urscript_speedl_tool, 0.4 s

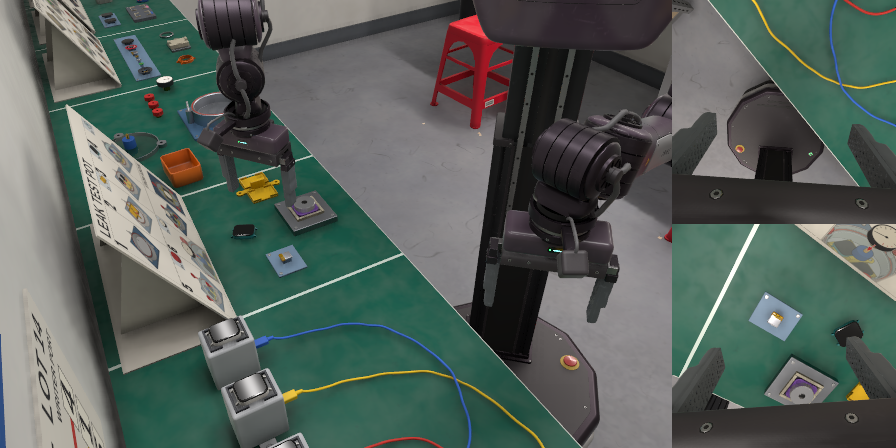R -154 545 771, 0 100 1, -90 0 44, 102. L 223 529 484, 0 100 0, -96 0 28, 110. Base. Camera 1517, -3 63 78, 100 5 0

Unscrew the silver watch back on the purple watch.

speedl(in_tool([-0.178, 0.020, 0.098, -0.01, 0.00, 1.19]), a=5) # right
rq_move(131) # right
speedl(in_tool([-0.001, 0.000, 0.000, 0.00, 0.00, 0.00]), a=5) # left
rq_move(0) # left
set_base([0.000, 0.000, 0.000])
